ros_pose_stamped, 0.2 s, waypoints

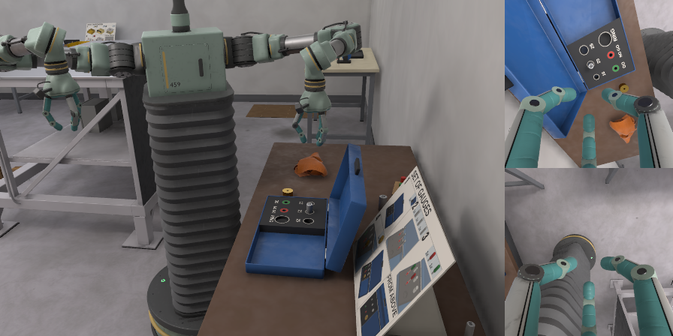R 338 -360 366, -1 0 -100, -82 -57 0, 39, tips 0 -28 146, 24 14 147, -24 14 147. L 449 345 283, 0 0 -100, -30 -95 0, 42, tips 0 29 147, 26 -14 147, -25 -14 147. Base. Camera 1623 -62 735, -90 16 -40, 20 98 -4
right_pose: {position: {x: 0.3378, y: -0.3604, z: 0.3661}, orientation: {x: 0.886, y: -0.464, z: -0.004, w: 0.000}}
right_gripper: {position: 0.0389}
right_thumb: {thumb_x: 0.0000, thumb_y: -0.0276, thumb_z: 0.1464}
right_index: {index_x: 0.0237, index_y: 0.0138, index_z: 0.1468}
right_middle: {middle_x: -0.0237, middle_y: 0.0138, middle_z: 0.1468}
left_pose: {position: {x: 0.4490, y: 0.3450, z: 0.2833}, orientation: {x: 0.989, y: -0.151, z: 0.002, w: 0.000}}
left_gripper: {position: 0.0420}
left_thumb: {thumb_x: 0.0000, thumb_y: 0.0291, thumb_z: 0.1470}
left_index: {index_x: 0.0255, index_y: -0.0143, index_z: 0.1470}
left_middle: {middle_x: -0.0249, middle_y: -0.0142, middle_z: 0.1469}
base: {forward: 0.0000, left: 0.0000, turn_left: 0.000}

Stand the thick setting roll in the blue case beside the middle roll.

right_pose: {position: {x: 0.3377, y: -0.3601, z: 0.3668}, orientation: {x: 0.886, y: -0.464, z: -0.004, w: 0.001}}
right_gripper: {position: 0.0393}
right_thumb: {thumb_x: 0.0000, thumb_y: -0.0275, thumb_z: 0.1464}
right_index: {index_x: 0.0239, index_y: 0.0141, index_z: 0.1469}
right_middle: {middle_x: -0.0239, middle_y: 0.0141, middle_z: 0.1469}
left_pose: {position: {x: 0.4447, y: 0.3725, z: 0.2881}, orientation: {x: 0.998, y: -0.056, z: 0.002, w: 0.000}}
left_gripper: {position: 0.0424}
left_thumb: {thumb_x: 0.0000, thumb_y: 0.0291, thumb_z: 0.1473}
left_index: {index_x: 0.0261, index_y: -0.0145, index_z: 0.1471}
left_middle: {middle_x: -0.0251, middle_y: -0.0142, middle_z: 0.1468}
base: {forward: 0.0000, left: -0.0001, turn_left: 0.000}
